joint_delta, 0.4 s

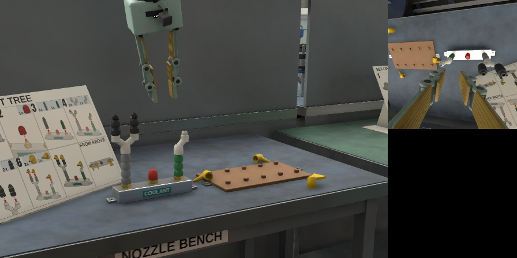R joints -68 61 52 -16 76 84, 486 892 1081, 20 -22 -96, 21 96 -17, 37. Torso joints 236. Base. Camera -731 1467 1263, 86 -47 -21, -48 -88 1

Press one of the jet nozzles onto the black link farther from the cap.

R620472581705517379500 B500500500
